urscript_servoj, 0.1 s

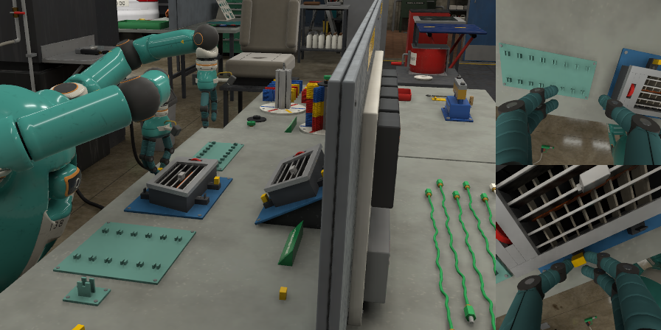R joints 139 4 -79 77 -72 86 43, 322 225 50, -1 -2 -100, -52 -85 2, 12, tips 0 -15 146, 12 16 147, -12 11 146. L joints 118 105 -71 107 -70 102 -59, 435 400 143, 0 0 -100, -3 -100 0, 60, tips 0 39 145, 12 -38 147, -12 -38 147. Torso joints 373. Base. Camera 663 -1210 554, -6 94 -32, 100 7 0
servoj([2.4180, 0.0779, -1.3830, 1.3425, -1.2574, 1.4943, 0.7429]) # right
rq_move(231) # right
set_thumb([0.000, -0.015, 0.146]) # right
set_index([0.012, 0.016, 0.147]) # right
set_middle([-0.012, 0.011, 0.146]) # right
servoj([2.0532, 1.8247, -1.2349, 1.8724, -1.2213, 1.7729, -1.0335]) # left
rq_move(134) # left
set_thumb([0.000, 0.039, 0.145]) # left
set_index([0.012, -0.038, 0.147]) # left
set_middle([-0.012, -0.038, 0.147]) # left
set_torso([0.373])
set_base([0.000, 0.000, 0.0000])

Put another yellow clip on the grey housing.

servoj([2.4082, 0.0751, -1.3920, 1.3479, -1.2654, 1.4841, 0.7477]) # right
rq_move(236) # right
set_thumb([0.000, -0.014, 0.145]) # right
set_index([0.012, 0.013, 0.146]) # right
rq_move(133) # left
set_thumb([0.000, 0.039, 0.146]) # left
